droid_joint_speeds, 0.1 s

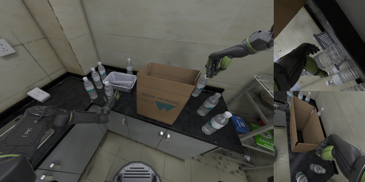R joints 79 65 -40 101 90 -98 5, 451 -335 1198, -8 -4 -100, 87 48 -9, 0, tips 15 42 124, 22 51 126, 4 49 125, -12 51 121, -28 53 109. L joints 65 36 -121 79 125 62 -122, 620 221 869, 91 42 -1, -42 91 -1, 88, tips 15 4 124, 21 -98 125, 4 -98 126, -12 -98 121, -28 -98 106. Torso joints 470. Base. Head 0 45. Camera 105 -1 1441, 70 0 -71, 0 -100 0

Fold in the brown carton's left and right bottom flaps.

[0.00, 0.00, 0.00, 0.00, 0.00, 0.00, 0.00, 1.00, 0.000, 0.000, 0.000, 0.000, 0.000, 0.000, 0.000, 0.000, 0.000, 0.000, 0.000, 0.000, 0.000, 0.000, 0.000, -0.03, 0.12, 0.03, 0.49, 0.07, 0.23, -0.36, 0.08, 0.000, 0.000, 0.000, 0.000, 0.000, 0.000, 0.000, 0.000, 0.000, 0.000, 0.000, 0.000, 0.000, 0.000, 0.000, 0.000, 0.000, 0.000, 0.00, 0.00, 0.00]
